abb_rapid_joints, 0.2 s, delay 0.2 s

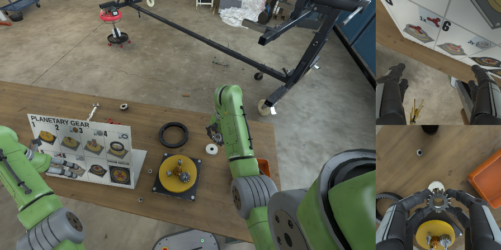R joints 7 -23 85 47 126 140 -88, 480 -244 119, 0 -1 -100, -88 -47 0, 30, tips 19 -22 146, 18 23 146, -18 20 145, -18 -20 145. L joints 32 -9 73 47 58 -145 116, 452 431 128, 0 0 -100, 0 -100 0, 126, tips 18 74 147, 18 -74 147, -18 -74 147, -18 74 147. Torso joints 782. Base. Head -13 53. Camera 106 -16 761, 59 -14 -80, -23 -97 0
T_ROB_R: MoveAbsJ [6.5,-23.2,84.9,47.4,125.9,139.6,-88.3], vmax, fine, tool0;
T_ROB_R: g_MoveTo 29.5;
T_ROB_R: Set_thumb [19.4,-22.3,145.5];
T_ROB_R: Set_index [18.4,23.2,145.6];
T_ROB_R: Set_middle [-18.4,20.3,145.0];
T_ROB_R: Set_ring [-18.4,-19.9,145.1];
T_ROB_L: MoveAbsJ [32.3,-9.2,73.4,47.3,58.0,-145.4,115.8], vmax, fine, tool0;
T_ROB_L: g_MoveTo 126.1;
T_ROB_L: Set_thumb [18.4,74.0,146.6];
T_ROB_L: Set_index [18.4,-74.1,146.5];
T_ROB_L: Set_middle [-18.4,-74.1,146.5];
T_ROB_L: Set_ring [-18.4,74.1,146.5];
Set_torso [782.2];
Set_base [0.0,0.0,0.0];
Set_head [-13.2,52.7];

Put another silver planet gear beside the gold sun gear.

T_ROB_R: MoveAbsJ [-8.3,-30.4,87.5,54.0,122.8,144.1,-94.7], vmax, fine, tool0;
T_ROB_R: g_MoveTo 14.7;
T_ROB_R: Set_thumb [18.4,3.0,133.9];
T_ROB_R: Set_index [19.4,-13.8,126.6];
T_ROB_R: Set_middle [-17.4,-10.8,130.0];
T_ROB_R: Set_ring [-17.4,11.9,130.1];
T_ROB_L: MoveAbsJ [32.3,-9.2,74.9,46.4,59.0,-146.5,116.7], vmax, fine, tool0;
Set_torso [775.3];
Set_base [0.1,-0.2,0.0];
